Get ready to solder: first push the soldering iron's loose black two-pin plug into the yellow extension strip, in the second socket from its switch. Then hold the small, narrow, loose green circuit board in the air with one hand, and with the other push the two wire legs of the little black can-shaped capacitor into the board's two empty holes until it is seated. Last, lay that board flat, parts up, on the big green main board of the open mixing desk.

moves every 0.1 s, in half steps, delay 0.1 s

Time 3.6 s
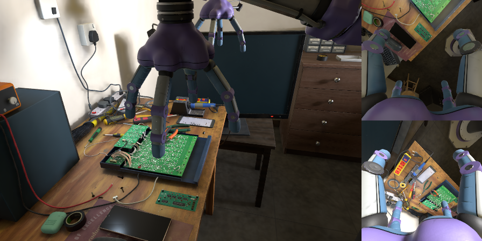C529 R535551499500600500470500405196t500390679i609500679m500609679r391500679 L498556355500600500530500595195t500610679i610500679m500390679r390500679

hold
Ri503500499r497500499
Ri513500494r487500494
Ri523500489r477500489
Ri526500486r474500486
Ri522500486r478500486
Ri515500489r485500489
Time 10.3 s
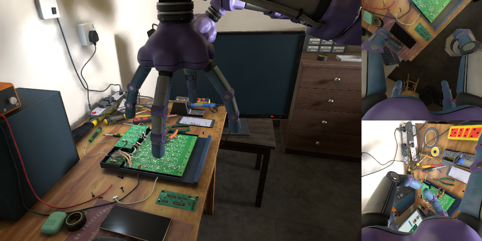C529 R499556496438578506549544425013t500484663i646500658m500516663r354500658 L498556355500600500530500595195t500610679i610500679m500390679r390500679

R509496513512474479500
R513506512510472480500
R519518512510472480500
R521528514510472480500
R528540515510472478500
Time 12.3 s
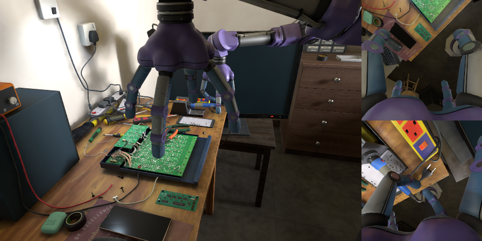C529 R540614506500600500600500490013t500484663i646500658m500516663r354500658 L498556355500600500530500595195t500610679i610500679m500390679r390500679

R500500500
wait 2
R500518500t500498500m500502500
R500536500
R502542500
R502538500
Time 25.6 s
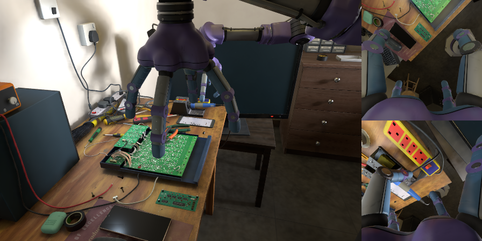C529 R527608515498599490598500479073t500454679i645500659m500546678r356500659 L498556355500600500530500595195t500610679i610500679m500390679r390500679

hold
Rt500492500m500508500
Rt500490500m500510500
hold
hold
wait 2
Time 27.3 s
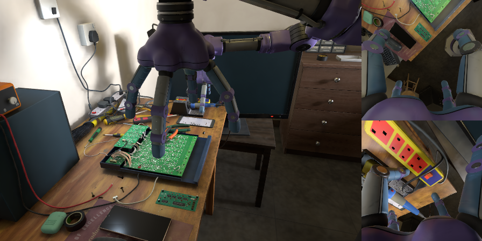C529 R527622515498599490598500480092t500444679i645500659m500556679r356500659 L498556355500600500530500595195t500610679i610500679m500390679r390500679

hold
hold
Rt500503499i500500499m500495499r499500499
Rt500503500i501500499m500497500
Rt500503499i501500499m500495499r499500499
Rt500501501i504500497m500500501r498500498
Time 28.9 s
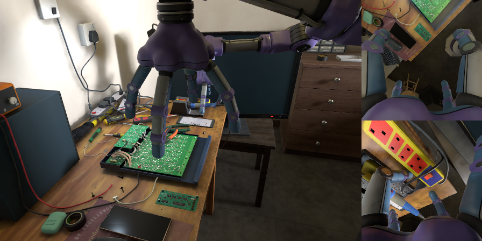C529 R527622515498599490598500479067t500456678i644500659m500542678r359500662 L498556355500600500530500595195t500610679i610500679m500390679r390500679

Rt500502499i501500500m500498499r496500496
Rt500502497i500500499m500499497r497500497
Rt500503499i499500500m500496499r500500499
R500502500t500502495i501500499m500498495r499500499
R500504500t500501500m500498499
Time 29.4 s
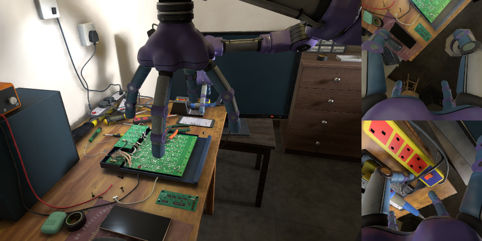C529 R527622515498599490598500479062t500459674i645500658m500540675r356500658 L498556355500600500530500595195t500610679i610500679m500390679r390500679

R500508500t500501497m500499495
R500508500t500501498m500501500
R500508500t500504497i496500503m500496498r504500503
R498508500t500503496i501500500m500497494r499500500
R500508500t500504494
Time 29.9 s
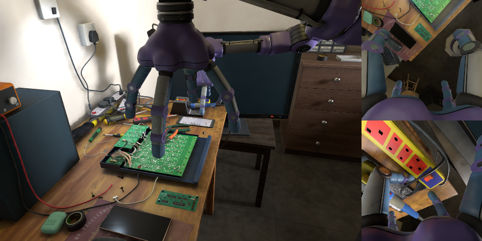C529 R527624515498599490598500479055t500463670i644500659m500537671r356500659 L498556355500600500530500595195t500610679i610500679m500390679r390500679

R500508500t500502494m500498494
R500510500m500497497
R500510500t500501498m500496498
R500508500t500502499
Rt500503499
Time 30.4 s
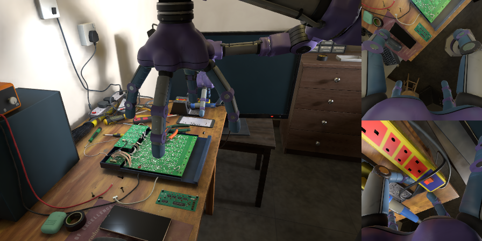C529 R527626515498599490598500479047t500466663i646500657m500532663r354500657 L498556355500600500530500595195t500610679i610500679m500390679r390500679

Rt500500501i499500501m500497498r501500501
Rt500501500i495500505m500494497r505500505
Rt500499500i499500500m500499499r501500500
Rt500502498i498500502m500497499r502500502
Rt500503500i503500497m500502502r497500498
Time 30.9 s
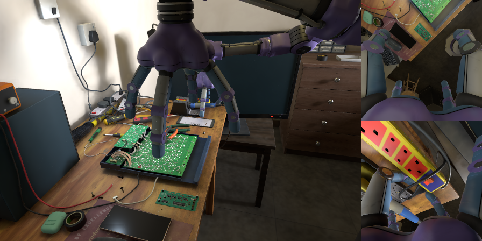C529 R527627515498599490598500479041t500467663i643500660m500528661r357500660 L498556355500600500530500595195t500610679i610500679m500390679r390500679

Rt500501499i501500499m500499500r499500499
Rt500503498i497500503m500495498r503500503
Rt500501500i502500498m500502501r498500498
Ri505500496
Rr497500497
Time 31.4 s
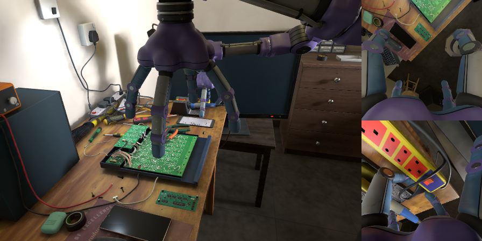C529 R527627515498599490598500479037t500471662i643500660m500527661r356500660 L498556355500600500530500595195t500610679i610500679m500390679r390500679

Rr499500499
hold
hold
Rt500505500m500495500
hold
Rt500505500m500495500
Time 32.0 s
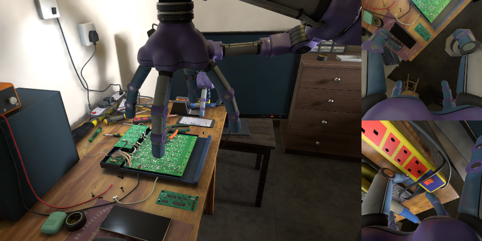C529 R527627515498599490598500479035t500473663i644500659m500528663r354500658 L498556355500600500530500595195t500610679i610500679m500390679r390500679

Rt500504500m500495500
Rt500504500m500495500
Rt500499500m500499499
Rt500501498i500500499m500496497r503500502
Rt500503497i495500504m500494495r507500506
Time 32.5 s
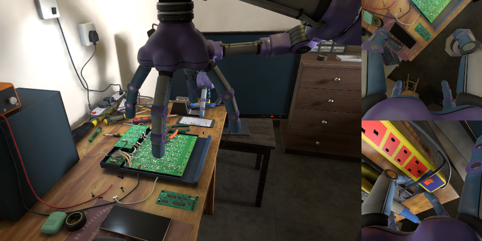C529 R527626515498599490598500479028t500476663i644500659m500524663r354500658 L498556355500600500530500595195t500610679i610500679m500390679r390500679

Ri492500507r508500506
Rt500504498i492500506m500495497r508500506
Ri494500504r508500506
Ri495500503r508500505
Ri494500504r508500505
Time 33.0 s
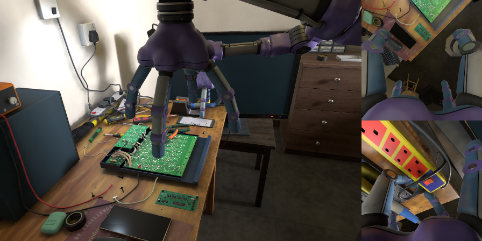C529 R527627515498599490598500479026t500477662i632500669m500523662r366500666 L498556355500600500530500595195t500610679i610500679m500390679r390500679

Ri493500504r508500505
Ri493500504r508500505
Rr509500505
Ri495500502r509500504
Ri496500502m500496498r508500504
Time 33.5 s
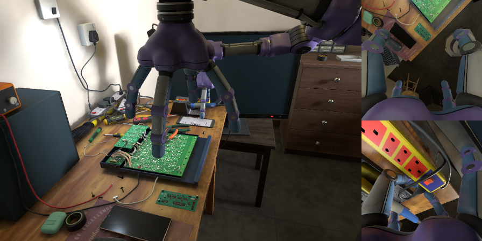C529 R527627515498599490598500479026t500477662i623500674m500523662r378500674 L498556355500600500530500595195t500610679i610500679m500390679r390500679

Ri496500502
Ri495500502
hold
R502498500
R505494497
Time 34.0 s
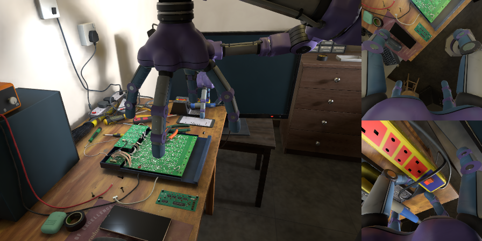C529 R527626515498599489598500479027t500477662i616500677m500523662r383500676 L498556355500600500530500595195t500610679i610500679m500390679r390500679

R507486496
R510478498
R510474498
R508472500
R511470504m500495498
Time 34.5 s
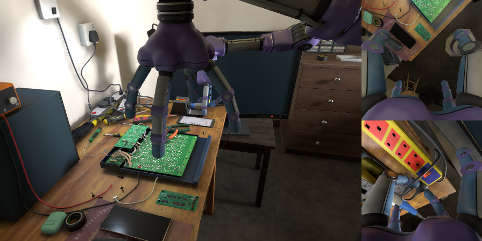C529 R529621514498599490598500479025t500478662i616500677m500522662r385500677 L498556355500600500530500595195t500610679i610500679m500390679r390500679

R513468512
R516470517t500503499
R514472520m500494497
R511478516
Rm500494496
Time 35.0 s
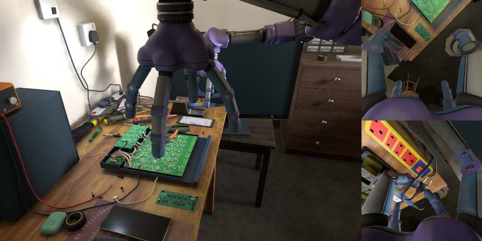C529 R533613518498599490598500479024t500478662i616500677m500522663r385500677 L498556355500600500530500595195t500610679i610500679m500390679r390500679

hold
hold
R500482502506496501500
R499462504513494503500
R499448504517492505500
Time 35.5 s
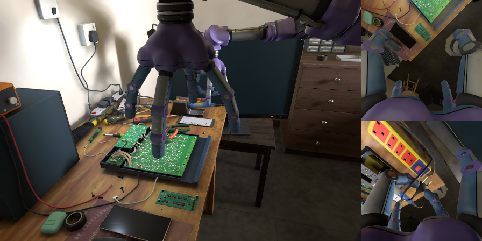C529 R533610519498600493598501481024t500478662i616500677m500522663r385500677 L498556355500600500530500595195t500610679i610500679m500390679r390500679

R499446504519492504500
R499452506521494504500
R500462508521498502500
R500474508523500501500
R500482510525502501500
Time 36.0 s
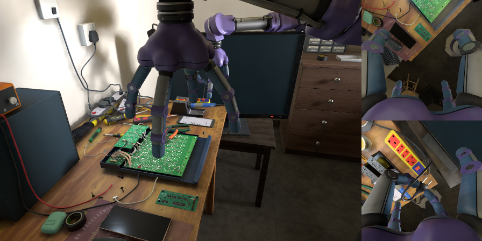C529 R533598521494599512599508487024t500478662i616500677m500522663r385500677 L498556355500600500530500595195t500610679i610500679m500390679r390500679

R502486508525504503500
R502486508527504503500
R502484510527504501500
R502484508527504501500
R502486508527502501500
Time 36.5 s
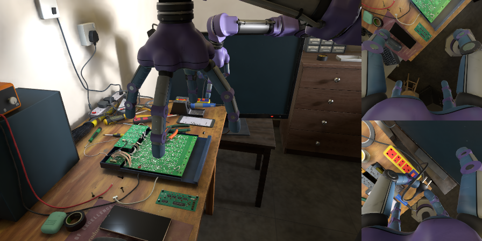C529 R533594524493593535598513486024t500478662i616500677m500522663r385500677 L498556355500600500530500595195t500610679i610500679m500390679r390500679

R502488508527502501500
R502490510527504501500
R504492507527506501500
R503494505526506499500
R501494506526506499500
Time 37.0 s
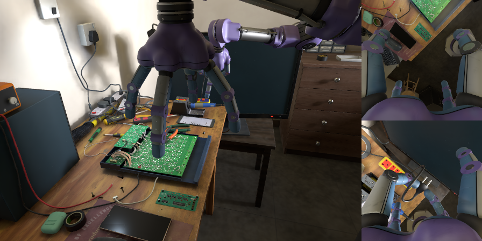C529 R534590527494583556598517486024t500478662i616500677m500522663r385500677 L498556355500600500530500595195t500610679i610500679m500390679r390500679

R501494506526506499500
R503496505526504499500
R501496504522504500500
R501498504518504498500
hold
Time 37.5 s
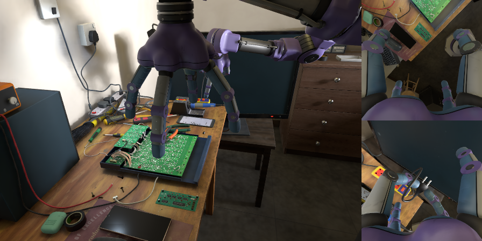C529 R534588530498569572597519485024t500478662i616500677m500522663r385500677 L498556355500600500530500595195t500610679i610500679m500390679r390500679

R502500500504500499500
hold
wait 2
Ri503500499m500495497r497500498
Rt500502499i506500497m500496497r494500497
Ri509500496m500497498r491500496
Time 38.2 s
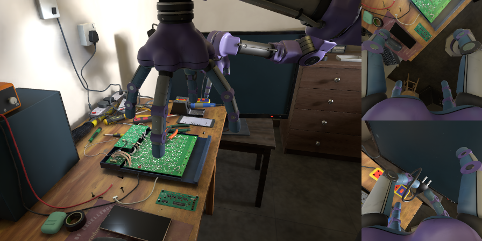C529 R534588530499567575597519485024t500478662i616500677m500522663r384500677 L498556355500600500530500595195t500610679i610500679m500390679r390500679

Ri509500495r490500495
Ri509500495r491500495
Ri507500495r493500495
Rt500501500i506500496r494500496
Ri505500497r495500497
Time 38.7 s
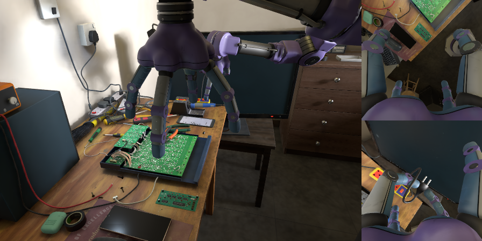C529 R534588530499567575597519485024t500478662i629500670m500522663r371500670 L498556355500600500530500595195t500610679i610500679m500390679r390500679

Ri504500498m500498499r496500498
Ri503500498r497500498
hold
Ri501500499
R500498500504500501500i501500499r499500499
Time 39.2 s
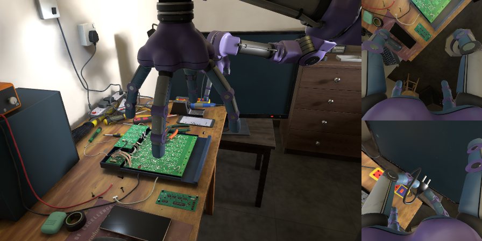C529 R534588530499567575597519485025t500478663i634500666m500522663r365500666 L498556355500600500530500595195t500610679i610500679m500390679r390500679

R500496500510502500500i501500499r499500499
R500496500514504497500
R500494500518504496500
R500494500520504498500
R500494500520502498500
